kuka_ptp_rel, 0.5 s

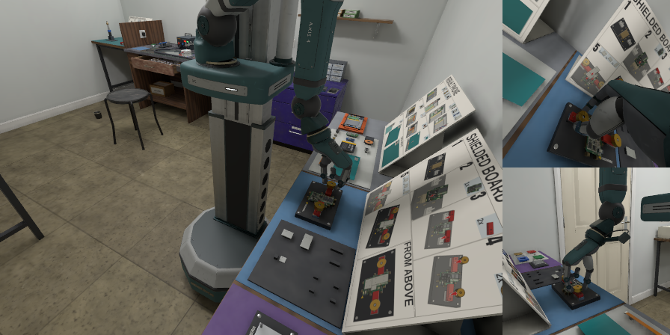R joints -77 48 130 -36 0, 144 435 48, 1 1 -100, 22 98 1, 12, tips 16 29 124, 15 67 126, 7 45 69. Torso joints 768. Base. Camera 742 462 483, -73 -35 -58, -46 89 4

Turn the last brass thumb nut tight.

GRIP(4.8)
SET_thumb({thumb_x -18.8, thumb_y 7.9, thumb_z -0.3})
SET_index({index_x 16.4, index_y -7.5, index_z -0.3})
